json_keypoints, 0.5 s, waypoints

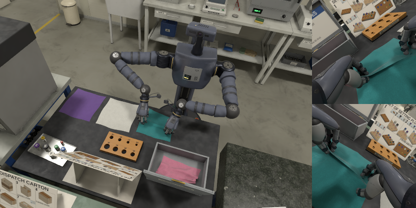R 423 -262 816, 5 16 -99, 100 -8 4, 41, tips 15 12 124, 21 63 126, 4 75 125, -13 61 122, -27 63 109. L 475 -108 816, 0 -16 -99, -97 24 -4, 7, tips 15 -36 125, 21 -53 126, 4 -62 125, -12 -53 122, -28 -55 109. Base. Camera 1234 -109 2005, -63 -7 -77, -19 98 6
{"right": {"points": [416.7, -280.6, 934.4, 392.4, -259.5, 814.7, 453.7, -264.3, 817.2], "thumb": [14.7, 12.2, 124.2], "index": [21.0, 62.6, 125.9], "middle": [4.1, 74.7, 125.1], "ring": [-12.8, 61.4, 122.3], "little": [-27.4, 62.7, 109.5]}, "left": {"points": [475.3, -88.9, 934.8, 462.1, -104.8, 815.8, 487.9, -111.2, 816.8], "thumb": [15.3, -35.8, 125.0], "index": [21.1, -53.0, 126.1], "middle": [4.2, -62.0, 125.3], "ring": [-12.3, -53.4, 121.8], "little": [-28.0, -54.7, 109.3]}, "base": [0.0, 0.0, 0.000]}

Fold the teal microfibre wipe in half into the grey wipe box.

{"right": {"points": [416.0, -281.0, 930.2, 394.4, -260.0, 810.8, 449.6, -264.5, 812.8], "thumb": [15.3, 13.9, 124.2], "index": [21.0, 51.9, 125.4], "middle": [3.9, 75.3, 125.4], "ring": [-12.8, 59.5, 121.3], "little": [-27.7, 51.0, 109.6]}, "left": {"points": [475.9, -89.1, 933.7, 465.6, -105.7, 814.9, 485.0, -110.5, 815.5], "thumb": [18.4, -66.1, 112.7], "index": [19.9, -34.9, 119.3], "middle": [4.2, -55.3, 122.2], "ring": [-12.3, -49.4, 121.9], "little": [-27.7, -51.9, 109.5]}}
